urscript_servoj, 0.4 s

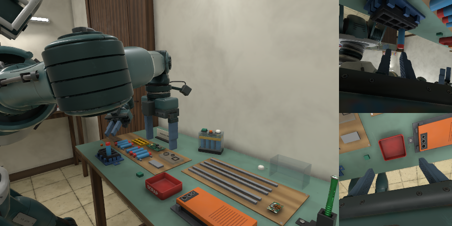R joints 114 79 -106 122 -82 93 -136, 357 -337 158, 0 0 -100, 0 -100 0, 99. L joints 77 30 -92 87 -39 80 -103, 351 11 99, -69 -54 -48, 56 -82 13, 21. Torso joints 345. Base. Camera 47 -775 347, 61 77 -21, 78 -62 -3
servoj([1.9936, 1.3707, -1.8567, 2.1366, -1.4335, 1.6306, -2.3823]) # right
rq_move(26) # right
servoj([1.3383, 0.5188, -1.6050, 1.5164, -0.6824, 1.3945, -1.8030]) # left
rq_move(207) # left
set_torso([0.345])
set_base([0.000, 0.000, 0.0000])

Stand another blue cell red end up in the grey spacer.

servoj([1.4477, 0.5406, -1.6454, 1.5893, -0.8940, 1.4051, -1.8319]) # left
